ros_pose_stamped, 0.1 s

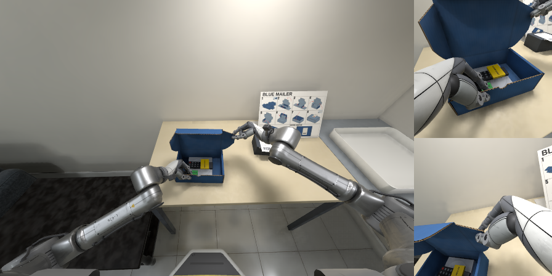R 623 -134 194, 8 82 -57, 100 -10 0, 0, tips 17 39 134, 18 60 136, 6 47 80, -11 43 71. L 476 86 64, -2 -53 -85, -100 5 0, 0, tips 17 -44 134, 25 -56 135, 7 -57 134, -12 -56 131. Base. Head 0 45. Camera 136 -1 666, 71 0 -71, 0 -100 0
right_pose: {position: {x: 0.6229, y: -0.1340, z: 0.1939}, orientation: {x: -0.656, y: -0.595, z: -0.343, w: 0.312}}
right_gripper: {position: 0.0000}
right_thumb: {thumb_x: 0.0167, thumb_y: 0.0392, thumb_z: 0.1341}
right_index: {index_x: 0.0178, index_y: 0.0597, index_z: 0.1359}
right_middle: {middle_x: 0.0062, middle_y: 0.0469, middle_z: 0.0803}
right_ring: {ring_x: -0.0108, ring_y: 0.0434, ring_z: 0.0713}
left_pose: {position: {x: 0.4759, y: 0.0864, z: 0.0644}, orientation: {x: 0.662, y: -0.696, z: 0.193, w: 0.201}}
left_gripper: {position: 0.0000}
left_thumb: {thumb_x: 0.0174, thumb_y: -0.0435, thumb_z: 0.1336}
left_index: {index_x: 0.0249, index_y: -0.0564, index_z: 0.1350}
left_middle: {middle_x: 0.0066, middle_y: -0.0567, middle_z: 0.1344}
left_ring: {ring_x: -0.0118, ring_y: -0.0561, ring_z: 0.1314}
base: {forward: 0.0000, left: 0.0000, turn_left: 0.000}
head: {pan: 0.000, tilt: 0.785}

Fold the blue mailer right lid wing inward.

right_pose: {position: {x: 0.6229, y: -0.1339, z: 0.1939}, orientation: {x: -0.656, y: -0.595, z: -0.344, w: 0.311}}
right_thumb: {thumb_x: 0.0166, thumb_y: 0.0428, thumb_z: 0.1341}
right_index: {index_x: 0.0177, index_y: 0.0560, index_z: 0.1358}
right_ring: {ring_x: -0.0108, ring_y: 0.0431, ring_z: 0.0716}
left_pose: {position: {x: 0.4758, y: 0.0865, z: 0.0647}, orientation: {x: 0.663, y: -0.695, z: 0.192, w: 0.201}}
left_thumb: {thumb_x: 0.0194, thumb_y: -0.0805, thumb_z: 0.1136}
left_index: {index_x: 0.0206, index_y: -0.0353, index_z: 0.1238}
left_middle: {middle_x: 0.0055, middle_y: -0.0477, middle_z: 0.1293}
left_ring: {ring_x: -0.0114, ring_y: -0.0493, ring_z: 0.1284}
base: {forward: 0.0000, left: -0.0001, turn_left: 0.000}
